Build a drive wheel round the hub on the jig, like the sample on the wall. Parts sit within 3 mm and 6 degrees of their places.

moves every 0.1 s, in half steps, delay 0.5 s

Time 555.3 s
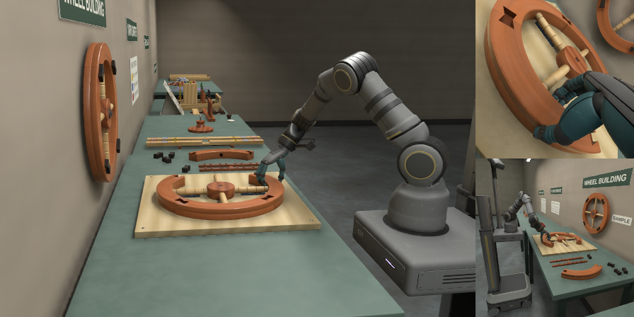C515 R523600576500600500406500467039t513514604i517565605m503565605e568513524

Rt500499500i500502500m500502500
R498498499t500498500i500503500m500503500
R498476499t500492500i500508500m500508500
R498454499t500489500i500512500m500513500
R500434500m500510500
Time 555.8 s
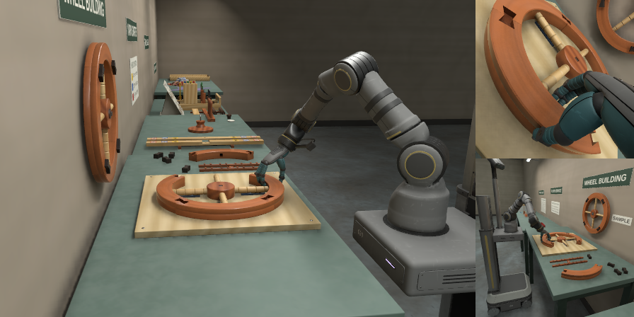C515 R523601576500600500406500467043t513511605i517566606m503566606e568513524

R500432500i500504500m500505500
R500450500
R500472500
hold
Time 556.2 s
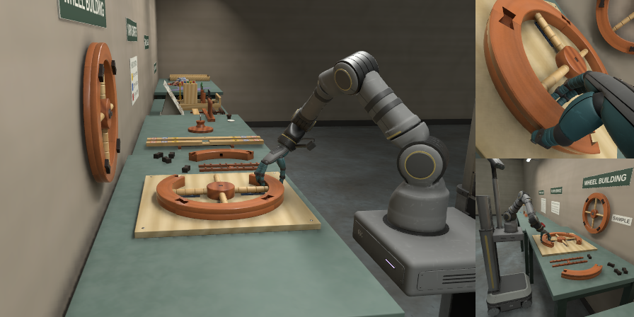C515 R523599576500600500405500467054t513506605i517572606m503572606e568513524

hold
hold
hold
hold
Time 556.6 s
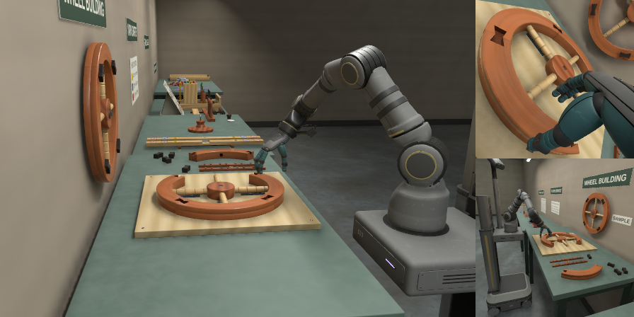C515 R524589576500600500405500467068t513499605i517579606m503580606e571509521

R498500499
R497502497
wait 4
B500495500
B500486500
